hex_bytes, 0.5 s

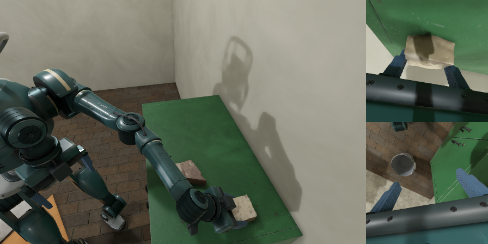R -293 443 236, 0 100 0, 55 0 83, 110. L 167 594 228, 70 68 21, -27 -2 96, 70. Camera 624, 0 68 73, 100 0 0

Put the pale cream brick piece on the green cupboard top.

8008008008008008000006C38C36977D27F37D973E
